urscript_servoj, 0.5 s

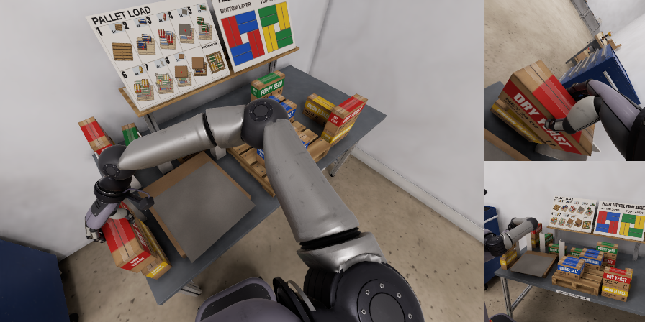R joints 103 7 72 90 -52 -45 -43, 386 192 242, 0 -1 -100, -32 95 -1, 51, tips 14 8 105, 17 72 105, 3 72 105, -11 71 102. Torso joints 724. Base. Head -23 53. Camera 121 -29 728, 56 -24 -80, -39 -92 0
servoj([1.7969, 0.1285, 1.2652, 1.5734, -0.9030, -0.7775, -0.7453])
rq_move(95)
set_thumb([0.014, 0.008, 0.105])
set_index([0.017, 0.072, 0.105])
set_middle([0.003, 0.072, 0.105])
set_ring([-0.011, 0.071, 0.102])
set_torso([0.724])
set_base([0.000, 0.000, 0.0000])
set_head([-0.4005, 0.9208])

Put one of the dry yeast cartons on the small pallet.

servoj([1.9495, 0.4593, 1.3286, 1.7170, -0.8512, -0.9977, -0.7383])
rq_move(141)
set_thumb([0.012, 0.031, 0.101])
set_index([0.017, 0.057, 0.104])
set_middle([0.004, 0.064, 0.104])
set_ring([-0.010, 0.068, 0.102])
set_torso([0.725])
